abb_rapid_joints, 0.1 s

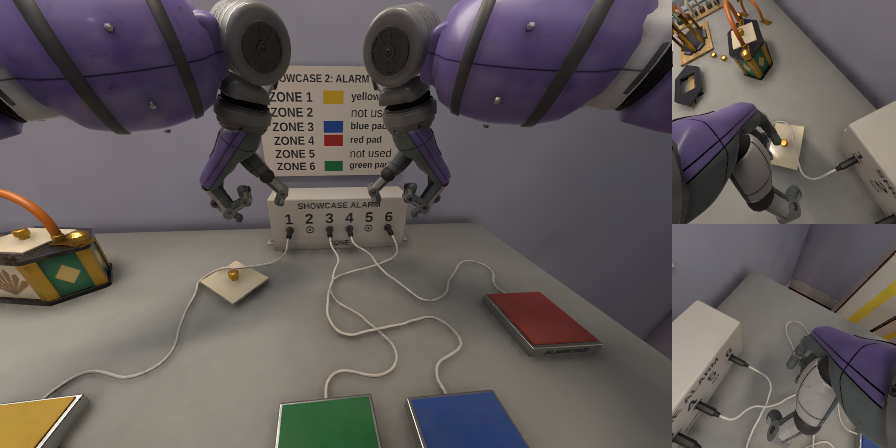R joints 160 27 -100 83 -80 108 -35, 583 -127 147, 17 34 -92, 2 -94 -34, 40, tips 15 9 115, 15 85 117, 6 44 74, -10 41 66. L joints 156 24 -94 81 97 -112 149, 580 105 147, 18 -34 -92, 1 -94 34, 39, tips 15 -9 115, 15 -84 117, 6 -43 74, -10 -40 66. Torso joints 233. Base. Head -3 26. Camera 228 -5 295, 89 -5 -45, -5 -100 0
T_ROB_R: MoveAbsJ [160.0,27.4,-99.6,82.6,-80.4,107.7,-35.2], vmax, fine, tool0;
T_ROB_R: g_MoveTo 39.8;
T_ROB_R: Set_thumb [15.3,9.4,115.5];
T_ROB_R: Set_index [15.3,84.6,116.6];
T_ROB_R: Set_middle [5.7,43.9,73.7];
T_ROB_R: Set_ring [-9.8,40.5,66.0];
T_ROB_L: MoveAbsJ [156.2,24.5,-93.6,81.1,97.4,-111.9,148.8], vmax, fine, tool0;
T_ROB_L: g_MoveTo 39.4;
T_ROB_L: Set_thumb [15.3,-9.4,115.3];
T_ROB_L: Set_index [14.9,-84.4,116.6];
T_ROB_L: Set_middle [6.3,-43.2,73.8];
T_ROB_L: Set_ring [-9.9,-40.2,65.8];
Set_torso [233.4];
Set_base [0.0,0.0,0.0];
Set_head [-3.0,26.5];

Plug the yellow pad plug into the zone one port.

Stop;
